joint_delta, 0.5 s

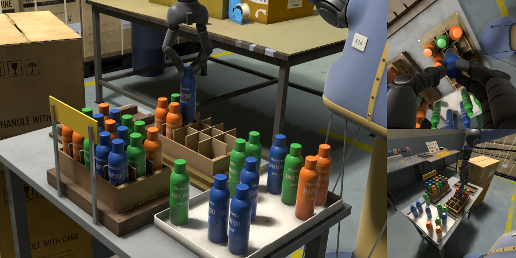R joints 137 36 -124 119 -69 31 7, 649 -188 278, -3 1 -100, -94 34 3, 15, tips 0 -19 176, 15 17 178, -15 19 178. Torso joints 605. Base. Camera 1288 1063 706, -43 -81 -40, -89 46 3

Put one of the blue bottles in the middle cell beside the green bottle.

R456501482517533442516485t500509496i500493498m500493498 B500500500
